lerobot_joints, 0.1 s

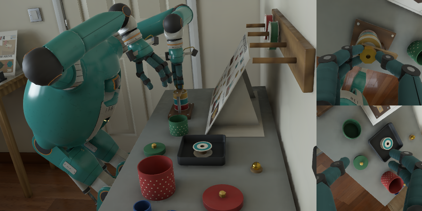R joints 127 96 -58 135 -77 93 -80, 429 -242 972, 38 1 -92, 80 -50 33, 71, tips 0 -45 145, 12 44 147, -12 43 147. L joints 133 47 -77 107 -74 89 19, 437 0 881, 1 -1 -100, 33 -94 1, 20, tips 0 18 145, 12 -18 146, -12 -19 146. Torso joints 313. Base. Camera 735 -1157 1287, -30 88 -38, 95 28 -12
{"right_j1.pos": 126.9, "right_j2.pos": 96.3, "right_j3.pos": -57.8, "right_j4.pos": 134.8, "right_j5.pos": -77.1, "right_j6.pos": 93.5, "right_j7.pos": -79.9, "right_grip.pos": 56, "right_thumb_x.pos": 0.0, "right_thumb_y.pos": -44.8, "right_thumb_z.pos": 145.5, "right_index_x.pos": 11.5, "right_index_y.pos": 43.5, "right_index_z.pos": 146.8, "right_middle_x.pos": -11.5, "right_middle_y.pos": 43.5, "right_middle_z.pos": 146.7, "left_j1.pos": 132.9, "left_j2.pos": 46.8, "left_j3.pos": -76.9, "left_j4.pos": 106.8, "left_j5.pos": -74.2, "left_j6.pos": 89.4, "left_j7.pos": 18.6, "left_grip.pos": 16, "left_thumb_x.pos": 0.0, "left_thumb_y.pos": 18.4, "left_thumb_z.pos": 144.7, "left_index_x.pos": 11.5, "left_index_y.pos": -17.6, "left_index_z.pos": 145.6, "left_middle_x.pos": -11.5, "left_middle_y.pos": -19.4, "left_middle_z.pos": 145.7, "t1.pos": 312.8, "forward.pos": 0.0, "left.pos": 0.0, "turn_left.pos": 0.0}

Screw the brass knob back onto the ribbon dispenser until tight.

{"right_j1.pos": 126.8, "right_j2.pos": 96.1, "right_j3.pos": -57.9, "right_j4.pos": 134.9, "right_j5.pos": -77.3, "right_j6.pos": 93.5, "right_j7.pos": -79.7, "right_grip.pos": 57, "right_thumb_x.pos": 0.0, "right_thumb_y.pos": -44.7, "right_thumb_z.pos": 145.5, "right_index_x.pos": 11.5, "right_index_y.pos": 43.0, "right_index_z.pos": 146.7, "right_middle_x.pos": -11.5, "right_middle_y.pos": 43.4, "right_middle_z.pos": 146.7, "left_j1.pos": 131.5, "left_j2.pos": 46.8, "left_j3.pos": -75.2, "left_j4.pos": 107.0, "left_j5.pos": -75.1, "left_j6.pos": 91.0, "left_j7.pos": -8.1, "left_grip.pos": 4, "left_thumb_x.pos": 0.0, "left_thumb_y.pos": -11.6, "left_thumb_z.pos": 128.3, "left_index_x.pos": 11.5, "left_index_y.pos": 4.7, "left_index_z.pos": 136.1, "left_middle_x.pos": -11.5, "left_middle_y.pos": 4.9, "left_middle_z.pos": 135.3, "t1.pos": 313.5, "forward.pos": 0.0, "left.pos": 0.1, "turn_left.pos": 0.0}
